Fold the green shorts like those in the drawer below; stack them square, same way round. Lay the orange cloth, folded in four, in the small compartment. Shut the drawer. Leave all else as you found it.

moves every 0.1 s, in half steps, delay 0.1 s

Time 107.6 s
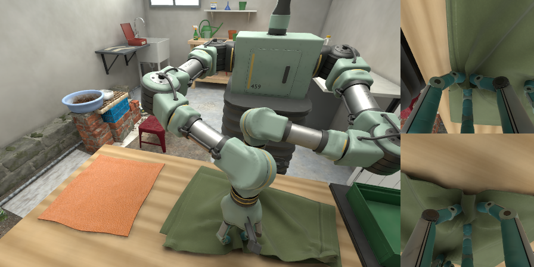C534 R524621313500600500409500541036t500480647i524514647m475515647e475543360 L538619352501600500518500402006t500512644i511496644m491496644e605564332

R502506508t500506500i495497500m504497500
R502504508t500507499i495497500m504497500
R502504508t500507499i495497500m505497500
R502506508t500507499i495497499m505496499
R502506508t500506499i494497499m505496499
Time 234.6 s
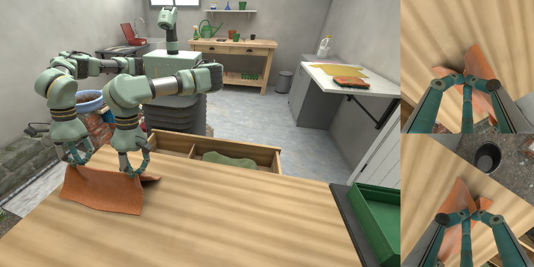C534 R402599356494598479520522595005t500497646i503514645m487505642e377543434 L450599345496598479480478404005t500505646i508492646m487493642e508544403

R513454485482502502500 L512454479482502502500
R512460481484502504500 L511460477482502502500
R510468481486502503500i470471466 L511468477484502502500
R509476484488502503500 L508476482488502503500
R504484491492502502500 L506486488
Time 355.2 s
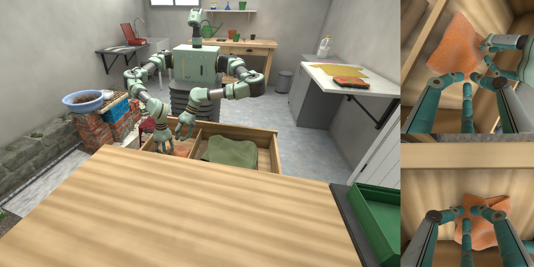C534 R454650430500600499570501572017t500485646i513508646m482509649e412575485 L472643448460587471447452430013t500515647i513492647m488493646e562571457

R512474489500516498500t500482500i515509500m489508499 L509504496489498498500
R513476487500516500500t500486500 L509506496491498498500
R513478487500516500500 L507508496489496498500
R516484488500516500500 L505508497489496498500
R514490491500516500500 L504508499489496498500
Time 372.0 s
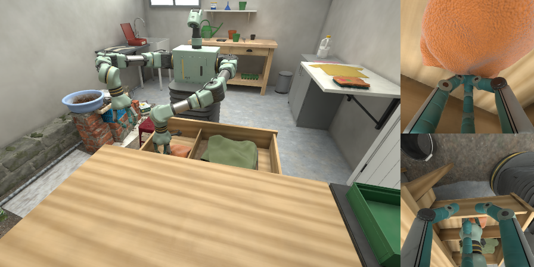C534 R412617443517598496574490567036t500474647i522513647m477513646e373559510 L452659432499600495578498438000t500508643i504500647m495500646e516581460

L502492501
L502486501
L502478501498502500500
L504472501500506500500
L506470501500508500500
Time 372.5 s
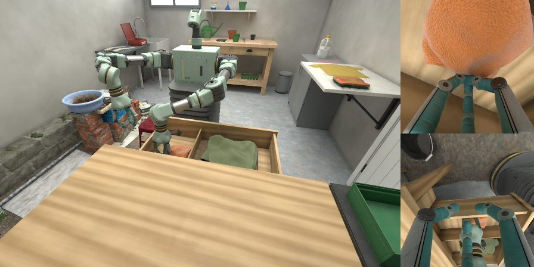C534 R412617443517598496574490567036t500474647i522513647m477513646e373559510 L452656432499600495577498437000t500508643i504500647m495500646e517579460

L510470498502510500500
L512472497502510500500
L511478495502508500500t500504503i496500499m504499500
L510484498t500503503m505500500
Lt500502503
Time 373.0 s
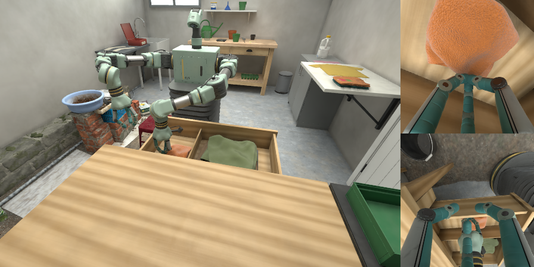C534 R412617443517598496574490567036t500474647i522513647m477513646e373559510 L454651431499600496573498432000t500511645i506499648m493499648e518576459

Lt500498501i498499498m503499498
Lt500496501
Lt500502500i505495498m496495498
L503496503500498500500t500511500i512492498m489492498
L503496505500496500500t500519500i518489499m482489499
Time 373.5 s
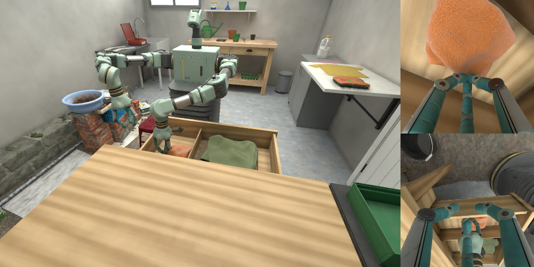C534 R412617443517598496574490567036t500474647i522513647m477513646e373559510 L454651431499600496573498432007t500513646i510495647m491495647e519576459

L503496505500494500500t500523500i521487500m478487500
L504496507502492500500
L504496507502490500500
L504496509502488500500i504498500
L504496509500488500500
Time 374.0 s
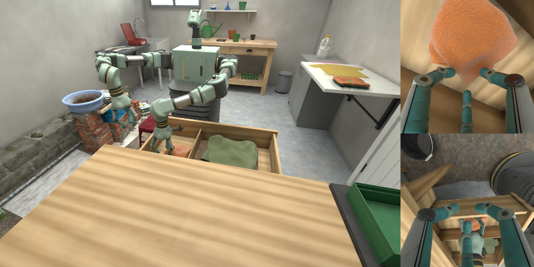C534 R412617443517598496574490567036t500474647i522513647m477513646e373559510 L454651432499600497577499437055t500536646i530482647m469482647e519576459

L504494509500490500500
L504494507502490501500
L504494509502490501500
L506496509502488501500
L504496509502488500500
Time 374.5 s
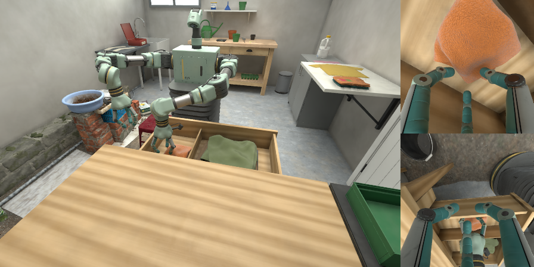C534 R412617443517598496574490567036t500474647i522513647m477513646e373559510 L455650434499600498582500443055t500536646i531482647m469482647e520576459

L504496507502488500500
L504494507502490500500
L504494509502490500500
L506494507500492500500
L506496507500492500500
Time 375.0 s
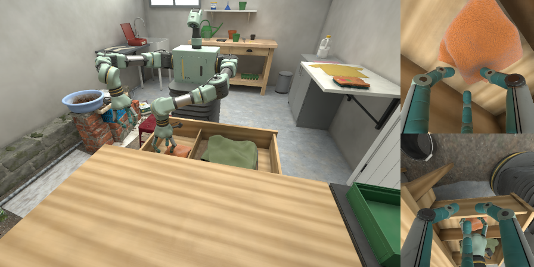C534 R412617443517598496574490567036t500474647i522513647m477513646e373559510 L455650435500600500587500450055t500536646i531482647m469482647e520575459

L505496505500494500500
hold
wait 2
L502498501
L500502502
L500506502
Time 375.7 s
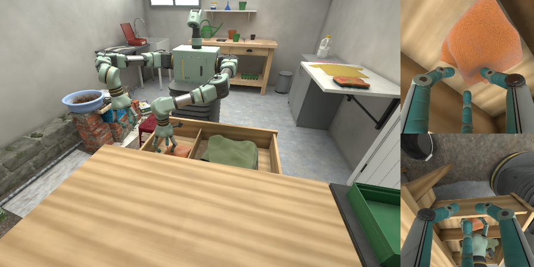C534 R412617443517598496574490567036t500474647i522513647m477513646e373559510 L455650436500600500588500452055t500536646i531482647m469482647e521575458

L500510502
L502512501
L502512501
L503512503
L503510503
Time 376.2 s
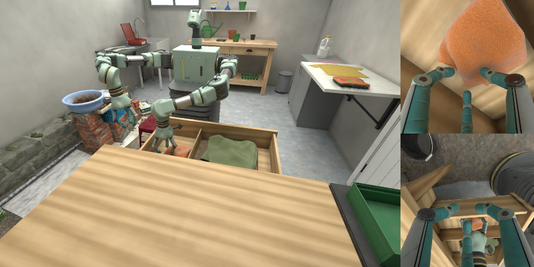C534 R412617443517598496574490567036t500474647i522513647m477513646e373559510 L455653436500600500588500452055t500536646i531482647m469482647e520577459

L503512503
L502512501
L502512501
L502510501
L502510501
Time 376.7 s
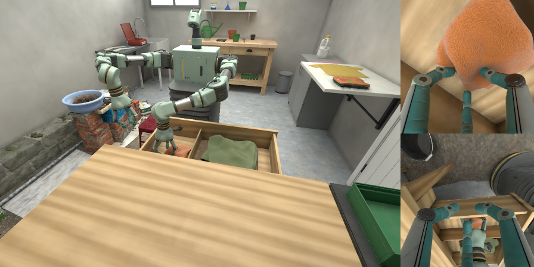C534 R412617443517598496574490567036t500474647i522513647m477513646e373559510 L455656436500600500588500452055t500536646i531482647m469482647e520579459

L502508501
L502506501
hold
hold
Lt500501501
hold
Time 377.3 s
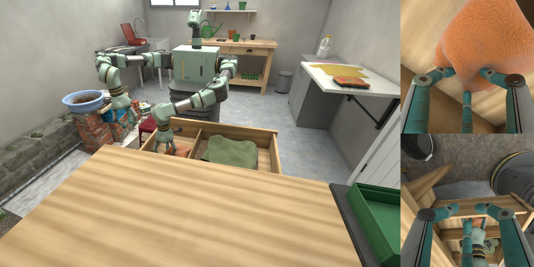C534 R412617443517598496574490567036t500474647i522513647m477513646e373559510 L455657436500600500588500452055t500535647i531482647m469482647e520580459

Lt500497501i496502500m504502500
Lt500495500i495503500m505503500
Lt500494500
Lt500494500i495503500m504503500
Lt500494500i495503500m504503500
Lt500494500i495503500m505503500
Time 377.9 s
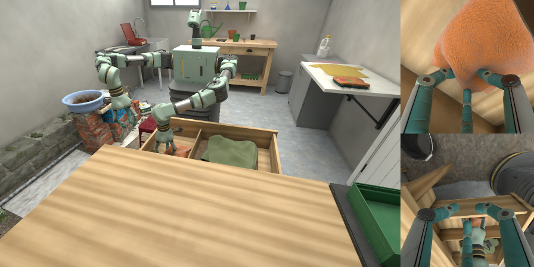C534 R412617443517598496574490567036t500474647i522513647m477513646e373559510 L455657436500600500588500452041t500529647i524486647m475486647e520580459

Lt500493500i495503500m505502500
Lt500493500i495503500m505502500
Lt500493500i495503500m505503500
Lt500493499i495503500m505503500
Lt500493499i495503500m505503500
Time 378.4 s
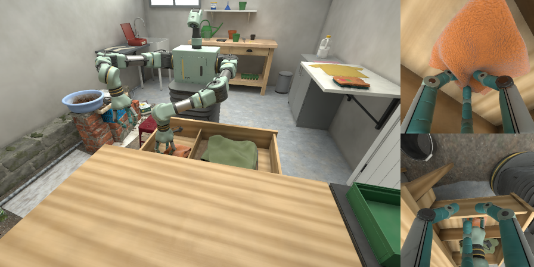C534 R412617443517598496574490567036t500474647i522513647m477513646e373559510 L455657436500600500588500452025t500520647i518490647m481489647e520580459

Lt500493499i495503499m505503499
Li494503499m505504499
Lt500494500i495503500m505504500
Lt500499500i495503500
Lt500499499i495504499m505503500
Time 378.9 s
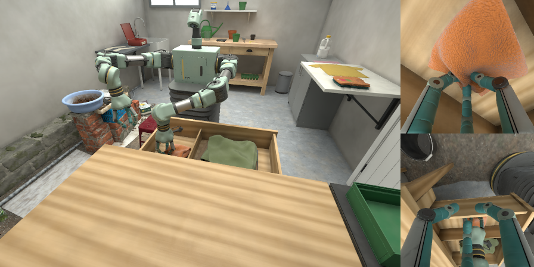C534 R412617443517598496574490567036t500474647i522513647m477513646e373559510 L455657436500600500588500452015t500516648i513492648m487492648e520580459

Li493504499m506504499
Li493504499m506504499
Li492504498m507505498
Li495503497m504503498
L502500501t500485493i480511487m519511488
Lt500474485i467518473m532518474
Lt500467477i460522460m539522461
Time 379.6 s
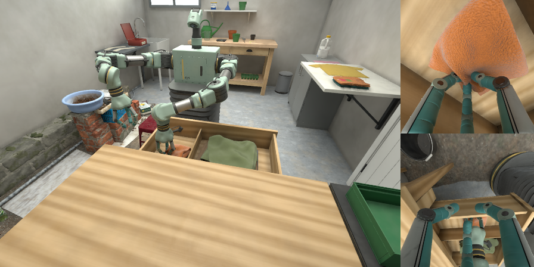C534 R412617443517598496574490567036t500474647i522513647m477513646e373559510 L455657436500600500588500452008t500515646i510495648m490495648e520580459

Lt500470479i461522461m538522462
Lt500471480i462521462m537521463
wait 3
L502486501
L502474501
L502460501500506500500
L503454503499512502500
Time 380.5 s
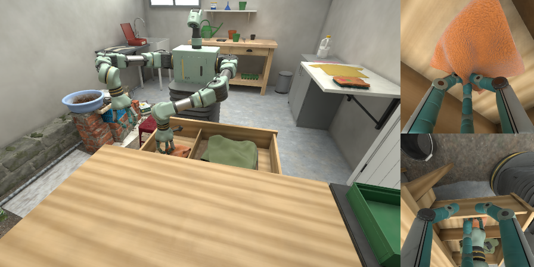C534 R412617443517598496574490567036t500474647i522513647m477513646e373559510 L455654436500600500588500452005t500512645i509496647m491495647e520578459

L504452501497520503500
L509454502497524503500
L512456499495528503500
L514460499495530503500
L516462498495530503500
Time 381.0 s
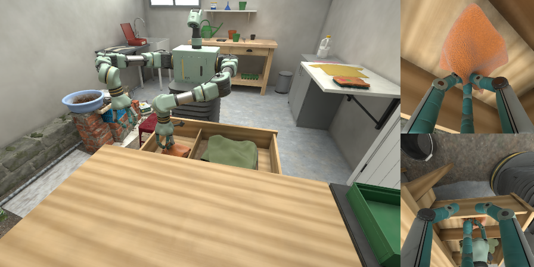C534 R412617443517598496574490567036t500474647i522513647m477513646e373559510 L456645435498600497578500437005t500512645i508495647m491496647e524572458

L518466498497530503500
L522470497495530503500
L523474495495530503500
L526480496495528503500
L526484496496526501500i463522463
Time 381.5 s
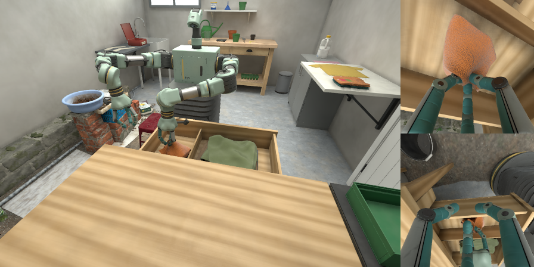C534 R412617443517598496574490567036t500474647i522513647m477513646e373559510 L460639434494600494562499422005t500512645i508495647m490496647e531567456

L524490497496522501500
L520494497496516501500
L512496499499510502500
hold
hold
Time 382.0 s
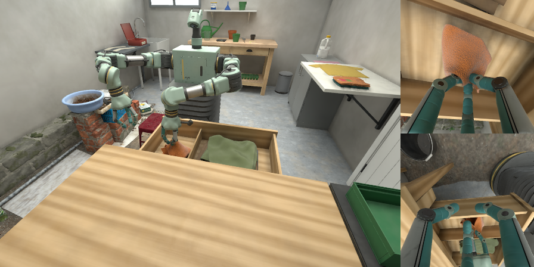C534 R412617443517598496574490567036t500474647i522513647m477513646e373559510 L464638433493599493553498415005t500512645i507495647m490496647e535566456

hold
L503490503498504500500
L505480505496506501500
L508466506494512501500
L508456506492516502500
L508446506490520502500
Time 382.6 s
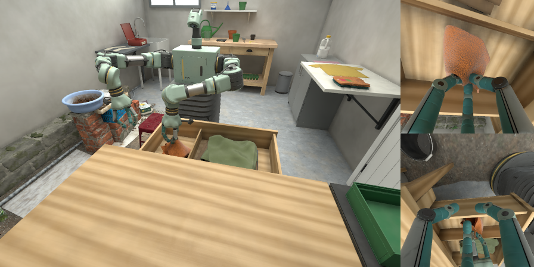C534 R412617443517598496574490567036t500474647i522513647m477513646e373559510 L464634434492599491548496412005t500512645i507495647m490496647e537563456

L508442508490522500500
L508440508490522500500
L510440508490522502500
L510440506490522502500
L510440506490522502500
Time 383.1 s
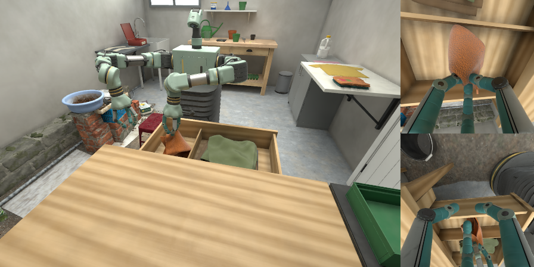C534 R412617443517598496574490567036t500474647i522513647m477513646e373559510 L466622435488598485533490406005t500512645i507495647m490497647e541554457

L509440504490522502500
L509440504490522502500
L511440504488520501500
L511440504485520499500
L511440502485520499500
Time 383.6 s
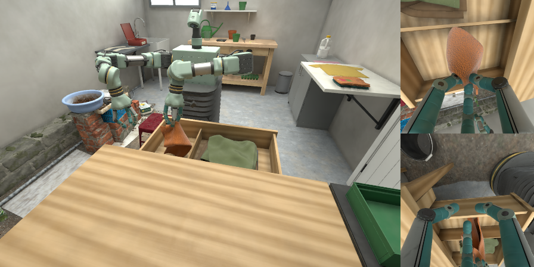C534 R412617443517598496574490567036t500474647i522513647m477513646e373559510 L467609435485597479518482403005t500512645i507494646m490497647e546546459

L509440502485520499500
L511440502485520499500
L511440504485520499500
L511440502486520501500
L511440502486520501500
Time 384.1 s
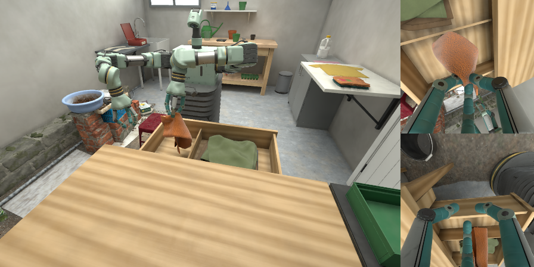C534 R412617443517598496574490567036t500474647i522513647m477513646e373559510 L469597435482594471504472404005t500512645i506494646m489497647e550538461

L511440502486520501500
L512440499485518499500
L512444499485518499500
L510448500485516499500
L508456500488514501500
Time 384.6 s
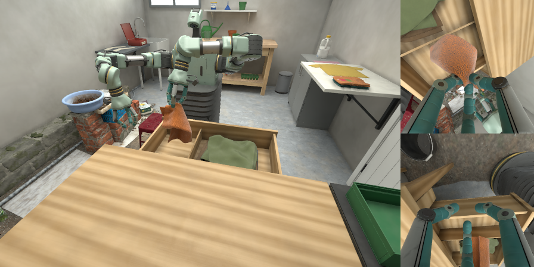C534 R412617443517598496574490567036t500474647i522513647m477513646e373559510 L471585434477591465491462408005t500512645i506494646m489498647e554532464

L506464501492512500500
L506478501
hold
L502496501
L500498502498500500500
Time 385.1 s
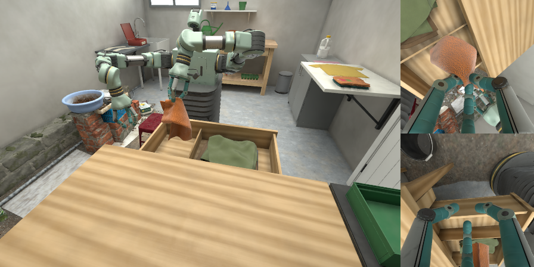C534 R412617443517598496574490567036t500474647i522513647m477513646e373559510 L471581434475589463486459410005t500512645i506494646m489498647e556530466

hold
hold
hold
hold
hold
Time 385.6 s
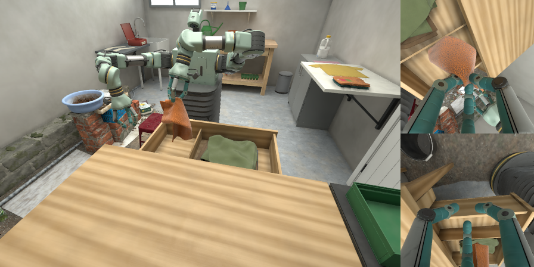C534 R412617443517598496574490567036t500474647i522513647m477513646e373559510 L471581434475589462486458410005t500512645i506494646m489498647e556530466

hold
hold
hold
hold
hold
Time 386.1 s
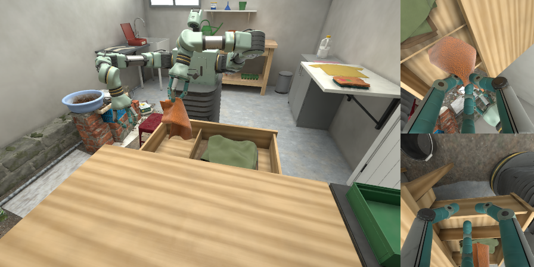C534 R412617443517598496574490567036t500474647i522513647m477513646e373559510 L471581434475589462486458410005t500512645i506494646m489498647e556530466

hold
hold
hold
hold
hold
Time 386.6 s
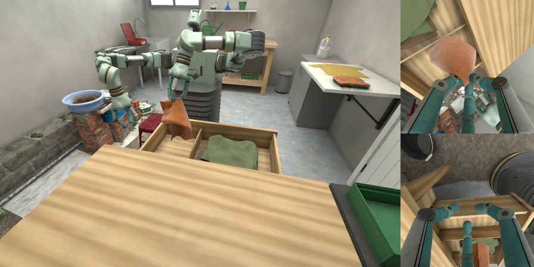C534 R412617443517598496574490567036t500474647i522513647m477513646e373559510 L471581434475589462486458410005t500512645i506494646m489498647e556530466

hold
hold
hold
hold
hold
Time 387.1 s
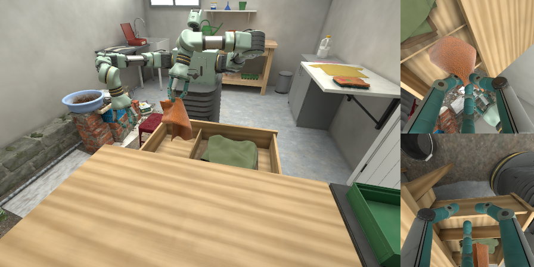C534 R412617443517598496574490567036t500474647i522513647m477513646e373559510 L471581434475589462486458410005t500512645i506494646m489498647e556530466

hold
hold
hold
hold
hold
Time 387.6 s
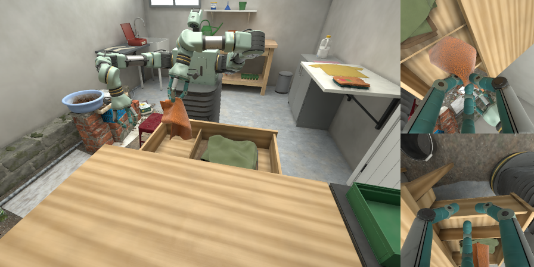C534 R412617443517598496574490567036t500474647i522513647m477513646e373559510 L471581434475589462486458410005t500512645i506494646m489498647e556530466

hold
hold
hold
hold
hold
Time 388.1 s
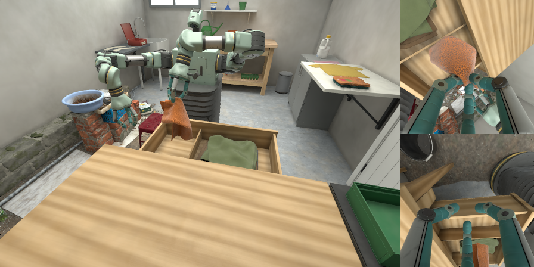C534 R412617443517598496574490567036t500474647i522513647m477513646e373559510 L471581434475589462486458410005t500512645i506494646m489498647e556530466

hold
hold
hold
hold
hold
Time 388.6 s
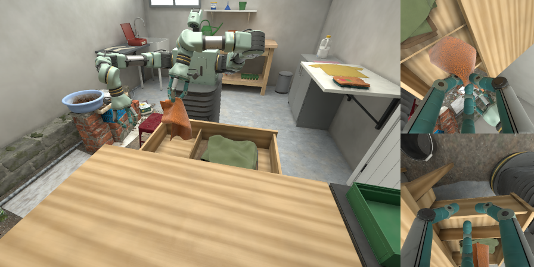C534 R412617443517598496574490567036t500474647i522513647m477513646e373559510 L471581434475589462486458410005t500512645i506494646m489498647e556530466

hold
hold
hold
hold
hold
hold
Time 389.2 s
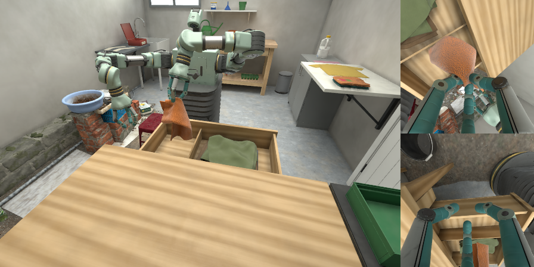C534 R412617443517598496574490567036t500474647i522513647m477513646e373559510 L471581434475589462486458410005t500512645i506494646m489498647e556530466

hold
hold
hold
hold
hold
hold
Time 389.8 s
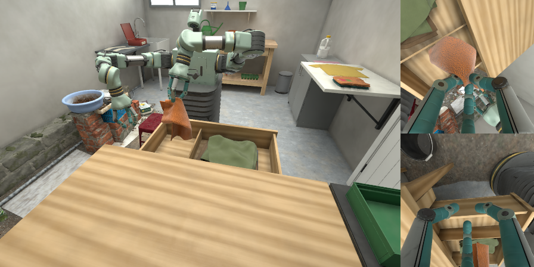C534 R412617443517598496574490567036t500474647i522513647m477513646e373559510 L471581434475589462486458410005t500512645i506494646m489498647e556530466

hold
R503494503497494503500t500498500i502502500m498501500 L502496501500502500500
R504490507493488504500t500489500i510506500m491505500 L504496501500504500500
R504484509487482507500t500489500i510506500m490506500 L504496499500508500500
R503480512483476508500 L506498499500510500500
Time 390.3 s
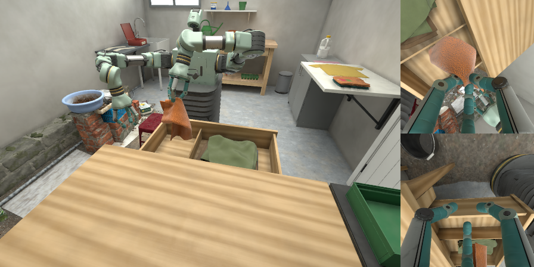C534 R412616444515599493570494571052t500465647i529517647m471517646e372558511 L472581434475589463484458411005t500512645i506494646m489498647e556530466

R505478513479472509500m496502500 L504498499500512500500
R506476515478468511500 L506498499500514500500
R508476517478466511500 L505496497500514500500
R509474514478464511500 L505496497500514502500
R511474514478466511500 L505496497499514502500
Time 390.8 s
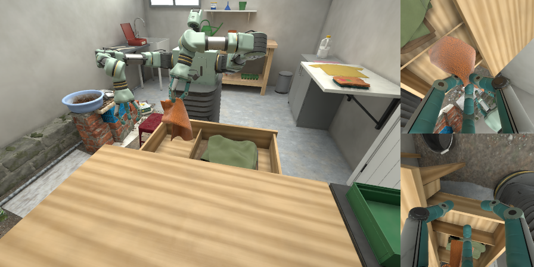C534 R413612446511598481552511585059t500462647i532519647m468519646e368556516 L472581433471589466476458412005t500512645i505494646m489498647e558531465

R511474514478466511500 L505498497498514500500
R511474514478466511500 L505498497500514500500
R513474513478466511500 L503498497500514500500
R513474513478466511500 L504498499500514500500
R515474513478466511500 L504498499500514500500
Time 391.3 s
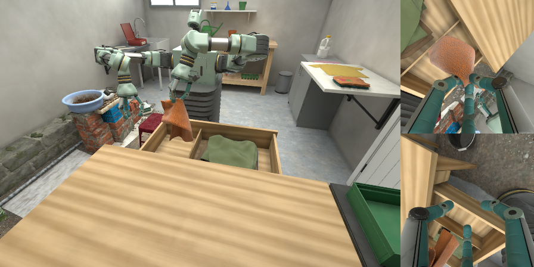C534 R415606448509594467527529592059t500462647i532519647m468519646e365554521 L472581432468589469467458415005t500512645i505494646m489498647e560533465

R515472513478466511500 L506496499500514500500
R515472513478466511500 L505496497500514500500
R515472511478466511500 L505496497498516500500
R515472511478466511500 L505498497500514500500
R517470510478464511500 L505498497500514500500
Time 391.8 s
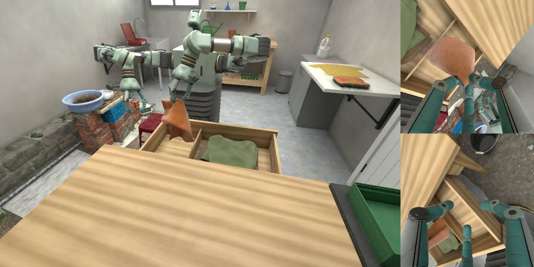C534 R418601450511589455501545589059t500462647i532519647m468519646e362553526 L473581431465589472458458420005t500512645i505494646m489499647e562535464

R517470510478466511500 L505498497500514500500
R517470510476466510500 L505498497500514500500
R519472510477466505500 L505496497500514500500
R519472510475468498500 L503496497500514500500
R520472508475468489500 L504496499498514500500
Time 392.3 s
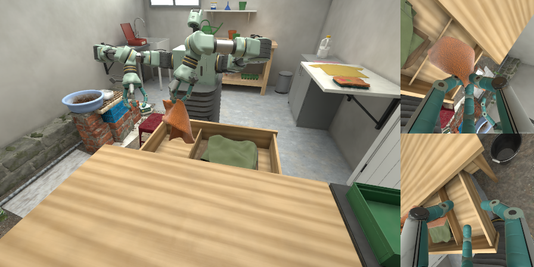C534 R422595451519580444476559577059t500462647i532519647m468519646e359554531 L474581430462590476450459424005t500512645i504493646m488499647e563536464

R521472510476470485500 L504498499499514502500
R522470507476470483500 L505496497499514502500
R528470508476470483500 L505498497500516500500
R530470507476470483500 L505498497500516500500
R532468507476470483500 L506498499500514500500
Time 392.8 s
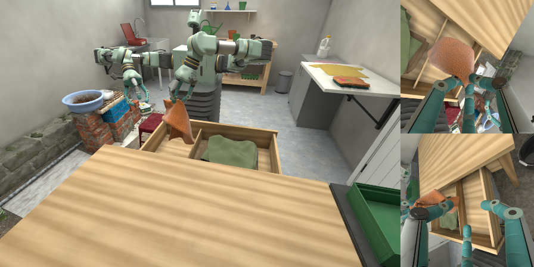C534 R428589452541566437469575558059t500462647i532519647m468519646e355561539 L474581429459589480442458430005t500512645i504493646m488499647e564538464

R534468504476470483500 L505496497500514500500
R536468504476468483500e494522510 L505496497500514500500
R536468504476470483500 L505498497500514500500
R536468504476470483500 L503498497500514500500
R536470504478474485500 L504498499500512500500
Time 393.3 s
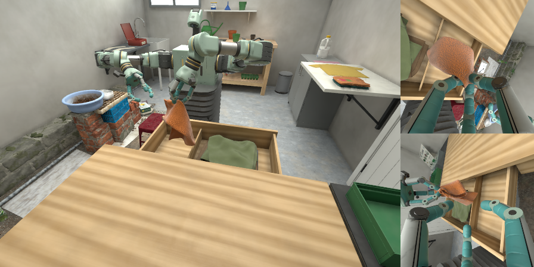C534 R435582453562548438468588536059t500462647i532519647m468519646e353565541 L475581428458589485435458437005t500512645i504493646m488499647e565539463

R530476503480478486500 L504496499500510500500
R523480503485484489500 L504498499500508500500
R515488501490490494500
hold
hold
